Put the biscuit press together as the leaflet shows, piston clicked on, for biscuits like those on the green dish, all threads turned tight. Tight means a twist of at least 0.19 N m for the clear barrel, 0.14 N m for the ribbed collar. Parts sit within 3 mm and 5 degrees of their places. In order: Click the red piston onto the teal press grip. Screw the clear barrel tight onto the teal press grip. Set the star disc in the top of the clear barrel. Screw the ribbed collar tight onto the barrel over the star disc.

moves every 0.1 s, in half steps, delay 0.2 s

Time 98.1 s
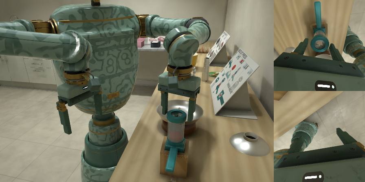C522 R459575376500600500444500417110e389508366 L528577382500600500408500539072e557518448

L500498500500394500500
L500498500500394500500
L500498500500394500500
L499498502500394500500
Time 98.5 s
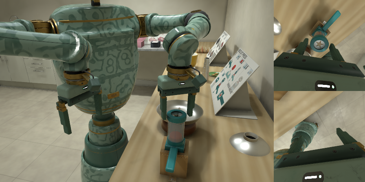C522 R459575376500600500444500417110e389508366 L528577382500600500404500471072e556514448

L500498500498394499500
L498498499498394499500
L498498499500396500500
L500498500500396500500
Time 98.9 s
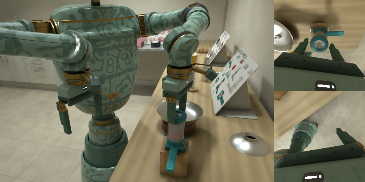C522 R459575376500600500444500417110e389508366 L528577382500600500463500407072e554506447

L500498500500396500500
L500498500500404500500
L499498502500422500500e471456496
L500498500498448499500e463448496
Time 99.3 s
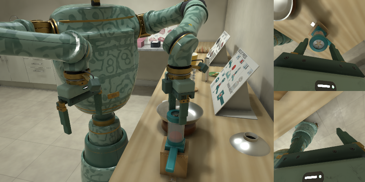C522 R459575376500600500444500417110e389508366 L527577382500600500529500404072e552502446

L500496500498478499500
hold
hold
L502500501500500500477
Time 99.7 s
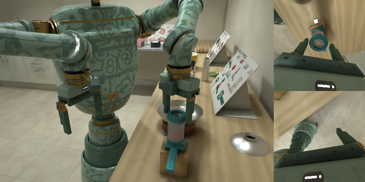C522 R459575376500600500444500417110e388508366 L527577382500600500565500424072e546494446

hold
hold
hold
hold
